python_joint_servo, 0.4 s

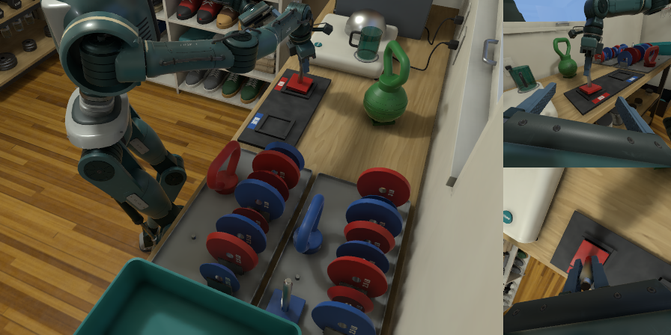R joints 82 -5 -90 45 80 -70 -136, 609 66 942, 22 15 -96, 13 -98 -13, 18. L joints 43 58 -58 70 -15 62 -127, 534 269 973, 34 -94 -9, -89 -29 -35, 110. Torso joints 437. Base. Camera 214 -1071 1712, 13 68 -72, 98 -19 0
right.servo_j([1.437, -0.086, -1.575, 0.782, 1.394, -1.216, -2.370])
right.gripper.move(0.018)
left.servo_j([0.745, 1.014, -1.018, 1.219, -0.270, 1.082, -2.223])
left.gripper.move(0.110)
torso.move(0.437)
base.move(0.000, 0.000, 0.000)

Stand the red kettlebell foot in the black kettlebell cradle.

right.servo_j([1.437, -0.064, -1.578, 0.810, 1.383, -1.216, -2.361])
right.gripper.move(0.000)
left.servo_j([0.744, 1.015, -1.018, 1.220, -0.270, 1.081, -2.223])
